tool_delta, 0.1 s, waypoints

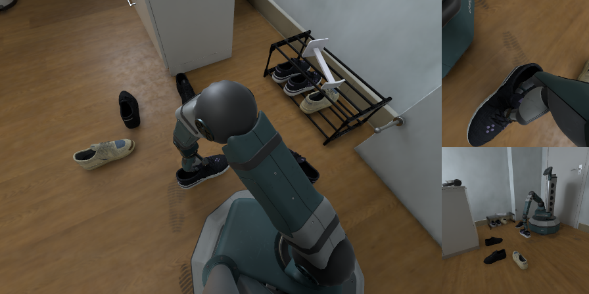R -81 794 318, 54 80 26, -72 60 -35, 17, tips 15 29 124, 21 60 126, 4 61 125. Base. Head 20 63. Camera 948, 0 89 45, 100 0 0

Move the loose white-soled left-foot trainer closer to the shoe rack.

R499464450500500500485t502515496i499489496m500494498 E498499
